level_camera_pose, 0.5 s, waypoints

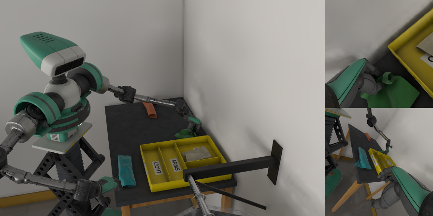R -250 924 976, 11 97 24, 43 -26 86, 68, tips 15 5 125, 21 88 125, 4 89 126, -13 89 122, -27 89 109. L 176 1052 1639, -5 100 -1, -98 -5 -17, 4, tips 15 -32 125, 21 -51 126, 4 -51 125, -13 -47 122, -27 -49 110. Base. Camera 1069, -1 47 88, 100 3 0
R438731494511597524543474586068t500500500i500500500m500500500r500500500l500500500 L544763660495600499402495483004t500500500i500500500m500500500r500500500l500500500 B500500500

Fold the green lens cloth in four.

Rr500499500l500502500 L542756659494600499402494483000t502483495i499509496m500504498r500501500
